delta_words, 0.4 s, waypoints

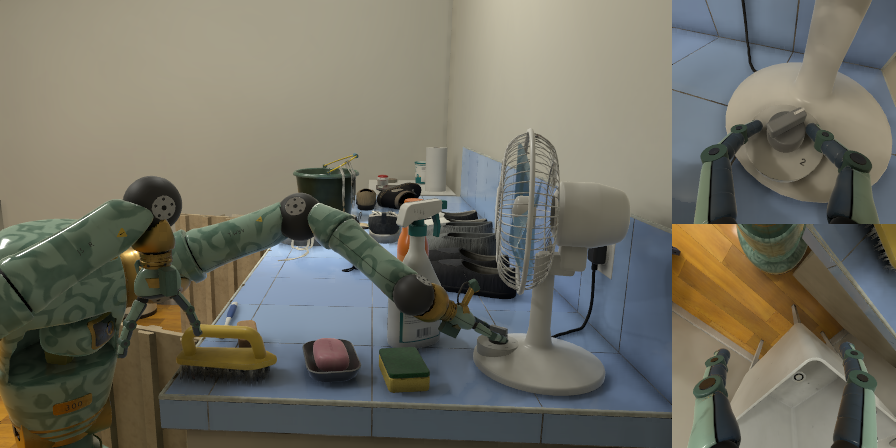R -218 283 636, 0 100 0, 75 0 66, 83, tips 0 -50 96, 0 49 97. L 277 377 875, 87 47 18, 20 0 -98, 34, tips 0 23 96, 0 -22 97. Camera 428, 0 21 98, 100 0 0

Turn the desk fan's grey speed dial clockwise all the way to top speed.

R near 1 tipaway 0 L near 1 cw 1 close 23t500486497i500520494
